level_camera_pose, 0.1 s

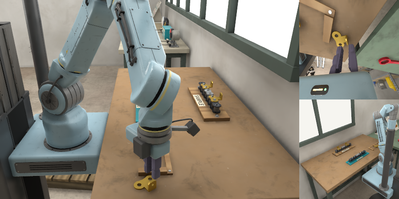R 9 368 452, 0 100 0, 62 0 -79, 15. Camera 422, 0 40 92, 100 0 0
R502592363500600500562500421015

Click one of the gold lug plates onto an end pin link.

R502593363500600500562500421013
